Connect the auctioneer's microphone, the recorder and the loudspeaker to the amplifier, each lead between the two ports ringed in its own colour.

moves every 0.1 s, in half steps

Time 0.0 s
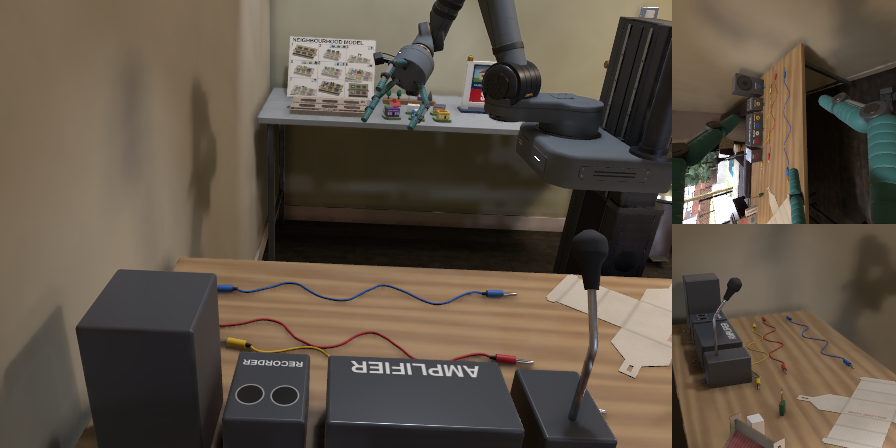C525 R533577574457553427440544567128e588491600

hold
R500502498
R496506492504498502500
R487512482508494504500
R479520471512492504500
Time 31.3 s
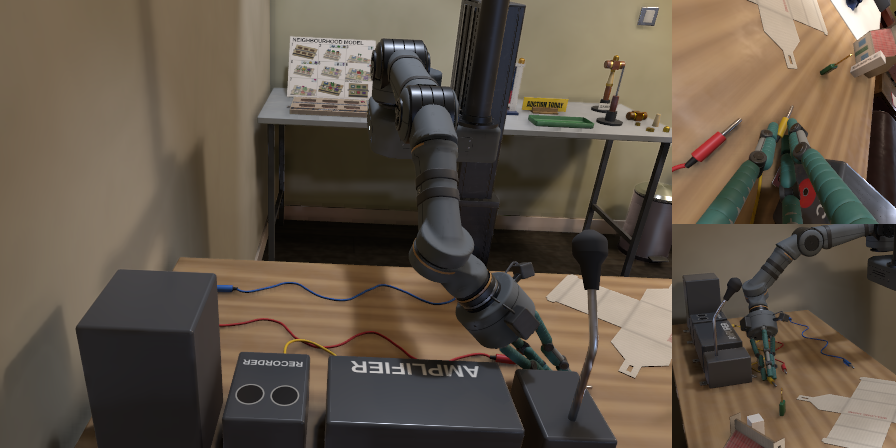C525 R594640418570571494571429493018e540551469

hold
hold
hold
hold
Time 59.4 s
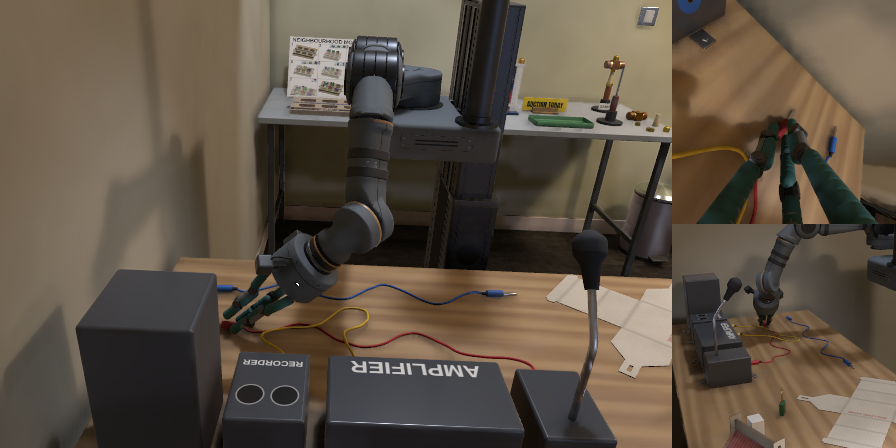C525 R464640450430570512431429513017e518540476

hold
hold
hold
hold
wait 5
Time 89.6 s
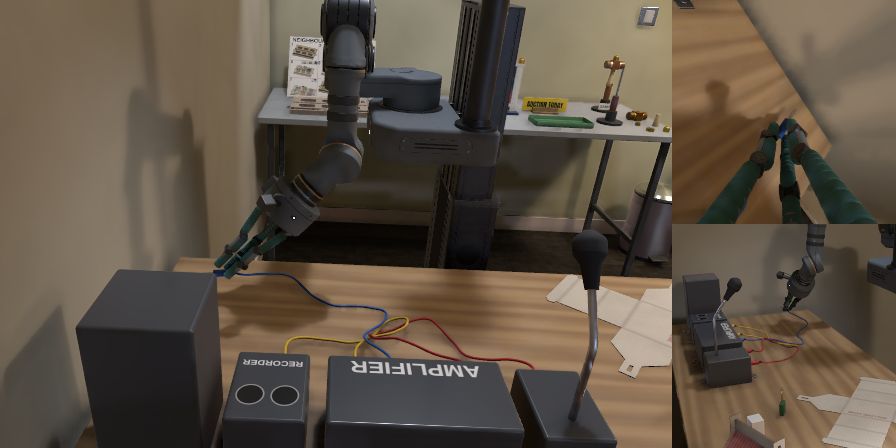C525 R455627477431571485431429485016e508520503

R495444466500466500500
R495454458500462500500
R494458456500462500500
R492462452500464500500
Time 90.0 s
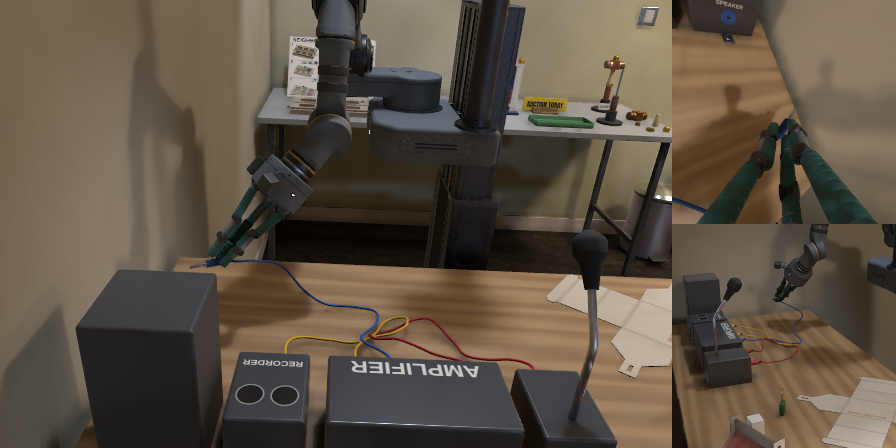C525 R454617468437571467437429467016e504511511

R494468450498464500500
R494474446498462500500
R492480446500462498500
R492488446500462498500
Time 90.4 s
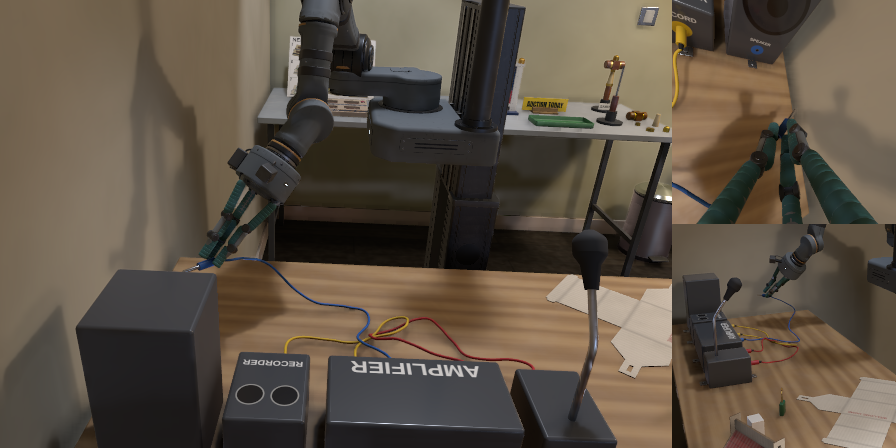C525 R453612457449571452448430451016e498507517

R494494444498462498500
R494500444498462500500
R494508446498462500500
R494514448498462498500
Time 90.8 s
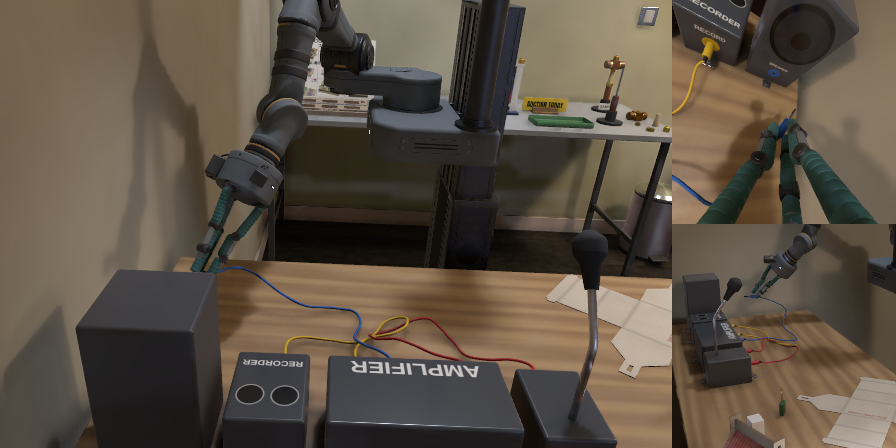C525 R452613445464571440464429439016e490511521

R496518452498464498500
R495520462500468500500
R493522470500472500500
R493524470498474500500
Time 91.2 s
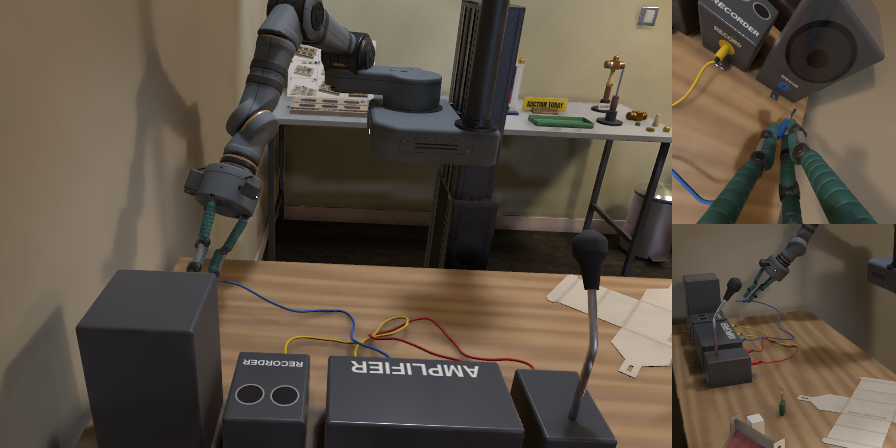C525 R450617437478571433479430432016e483520523

R497530466498470500500
R501536462500466500500
R501544458502468500500
R500548456500474500500
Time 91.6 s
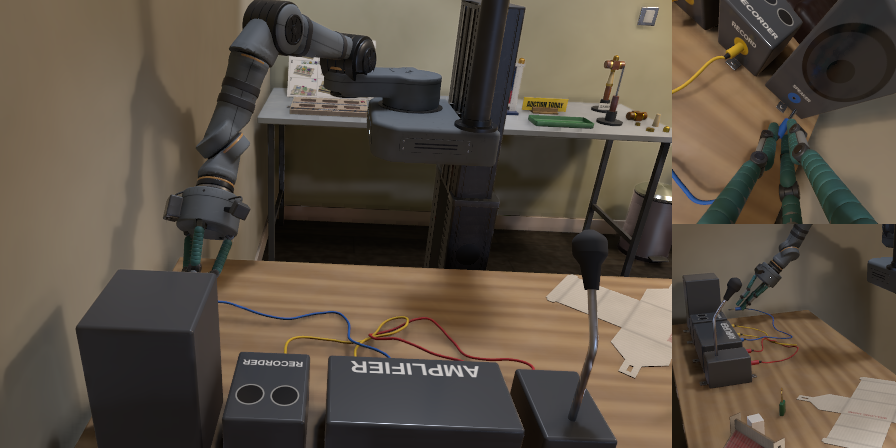C525 R450626429495571430495430429016e474525513

R499542462500486500500
R497526472
R496510486
hold
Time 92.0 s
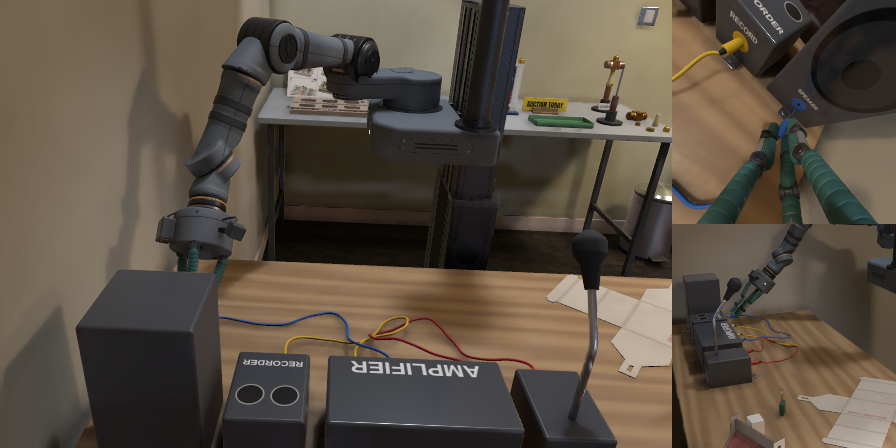C525 R450631424498571430498430429016e473532507

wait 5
R500500500
hold
hold
R504500492500498500500
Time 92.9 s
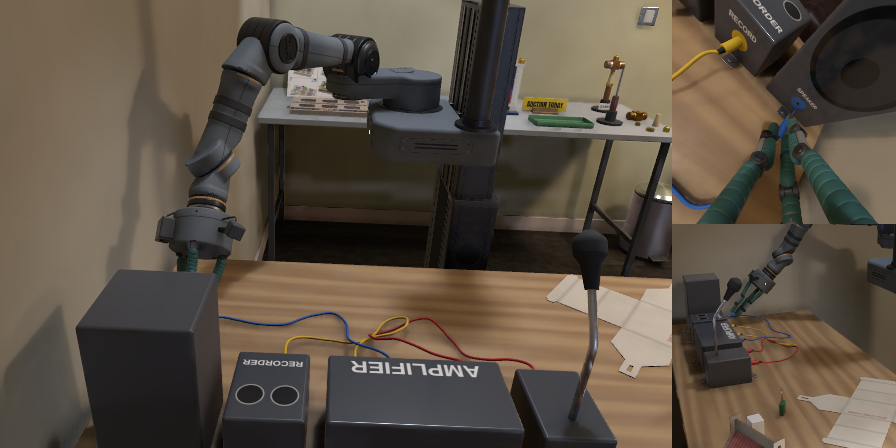C525 R450631424498571430498430429016e473532507

R505500484
R503500480
R501500480
R499500482
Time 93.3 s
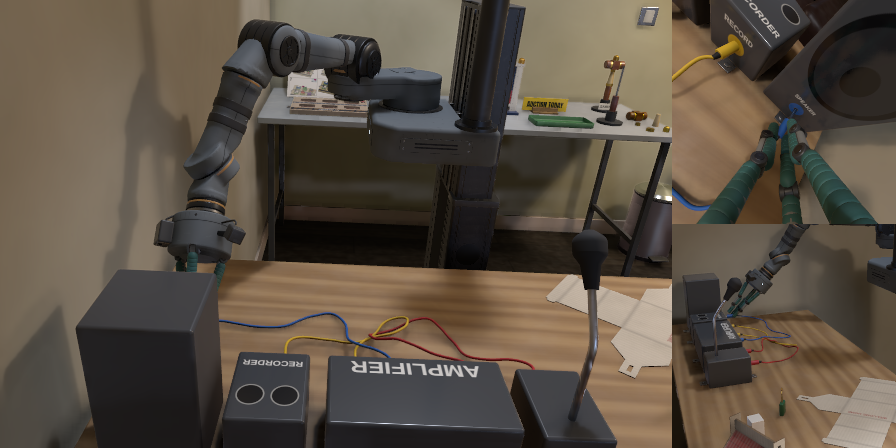C525 R451631420498571430498430429016e473533504

R499498480
R501498476
R501498474
R503494468
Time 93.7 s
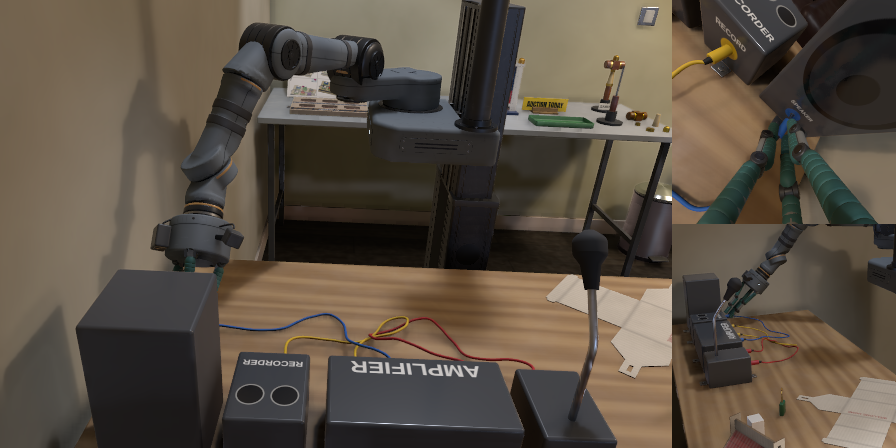C525 R451631417498572430498430428016e474534501

R505494464
R507492460
R506494454
R507494458
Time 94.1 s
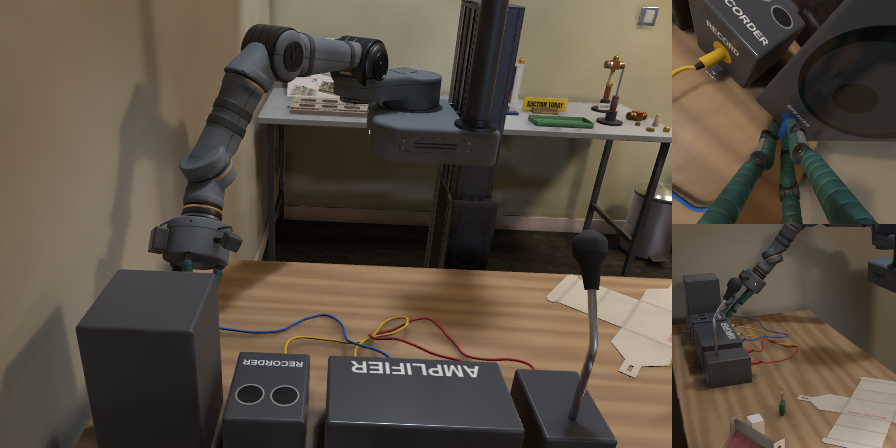C525 R451631414498573432497432427017e476535498

hold
hold
hold
hold
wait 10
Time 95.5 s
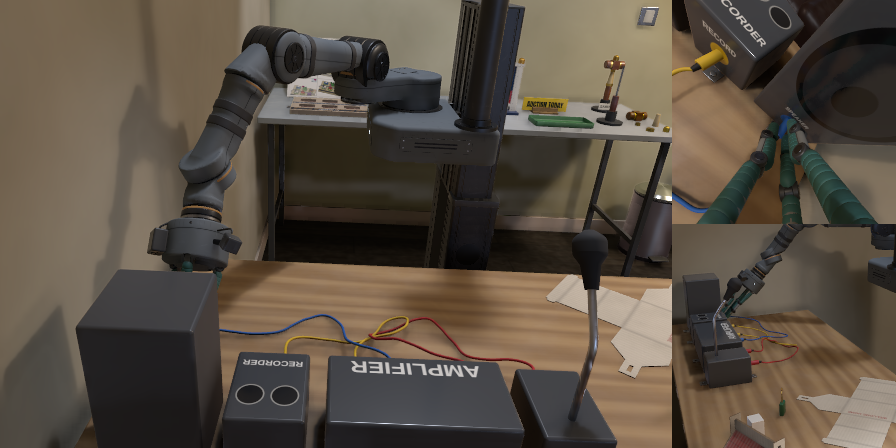C525 R451631413498573432497432427016e476535497

R505494478
R504496486
R502498494
R500498500
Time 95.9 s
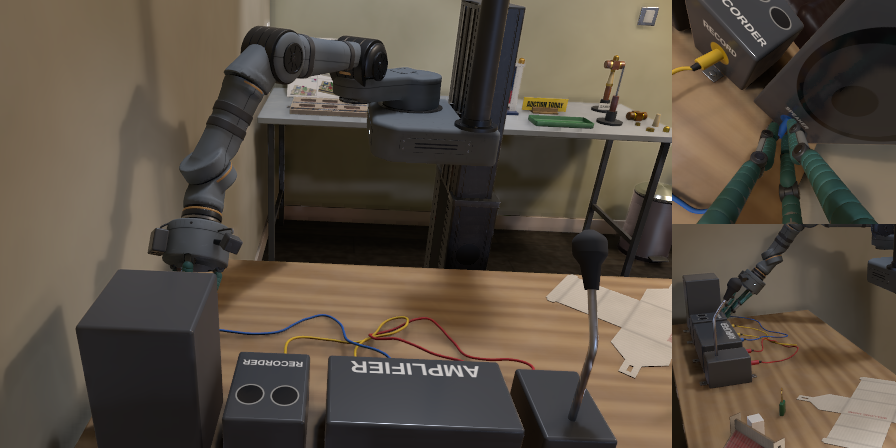C525 R451631413498572431498431428016e476535498

R500500502
R502498500498498500510
R502498500500498500508
R500500498
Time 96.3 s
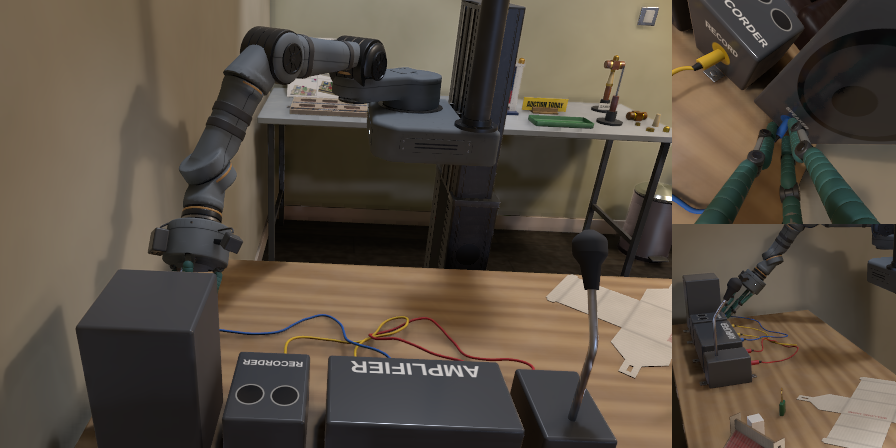C525 R451630413498572430498430428024e475535499

R500500498
hold
hold
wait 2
R500492508500500500503
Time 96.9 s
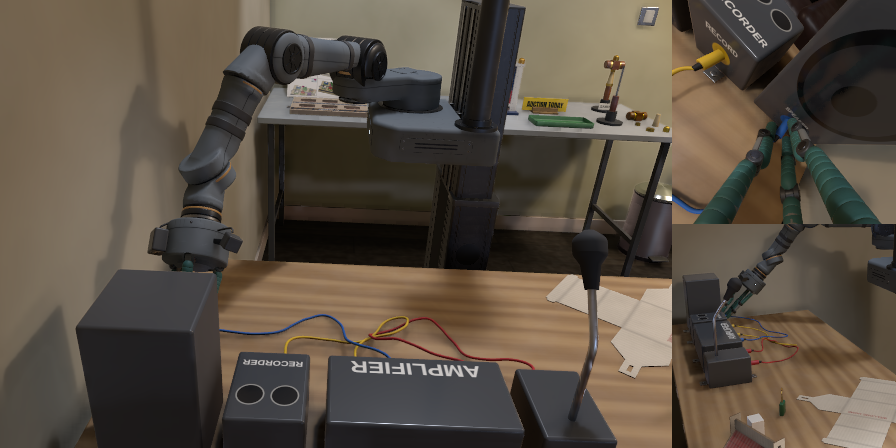C525 R451630413499571430499430429024e475535499

R499480520500500500511
R499464536502500500500
R502450548506500500523
R502438558510500500500
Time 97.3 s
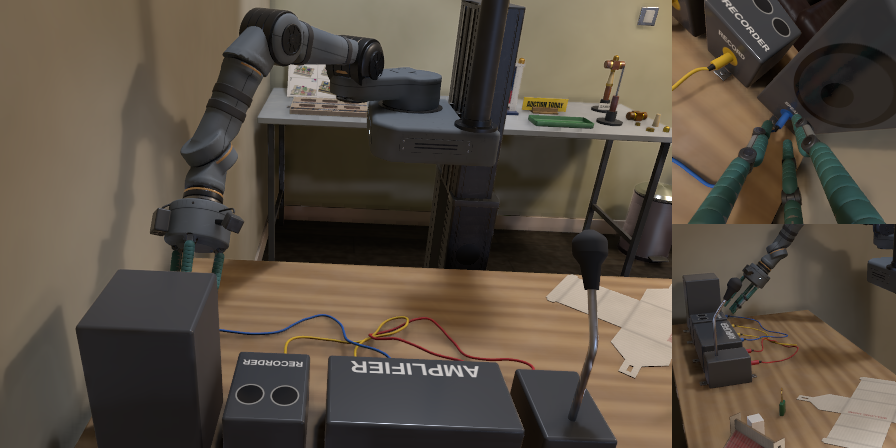C525 R450625419498572431498431428037e475526503

R502434562514500500531
R500436562514500500500
R502444554514498498500
R501458540
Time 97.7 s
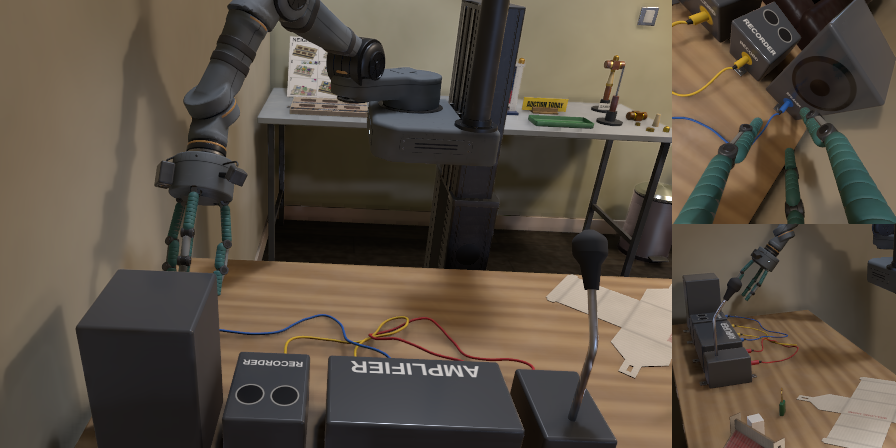C525 R451610433498578438498438422070e477509510

R503474526506500500500
R500488514
hold
hold
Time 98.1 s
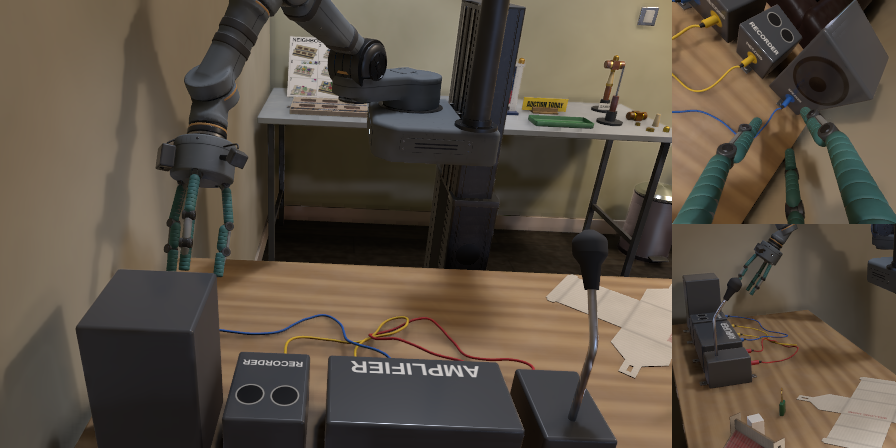C525 R451606436498580440498440420070e478505512

hold
hold
hold
hold
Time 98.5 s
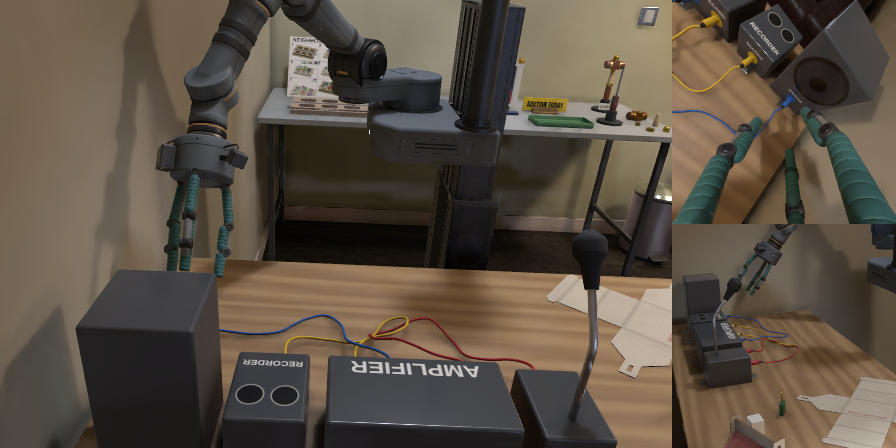C525 R451606436498580440498440420070e478505512

hold
hold
hold
hold
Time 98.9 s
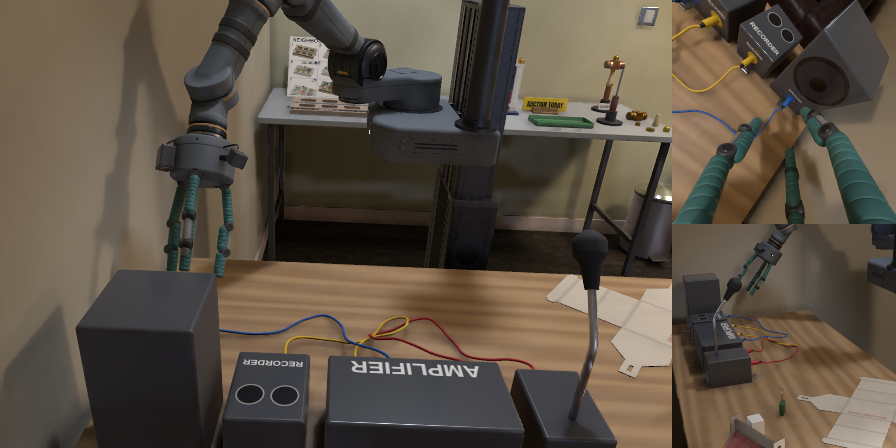C525 R451606436498580440498440420070e478505512

done
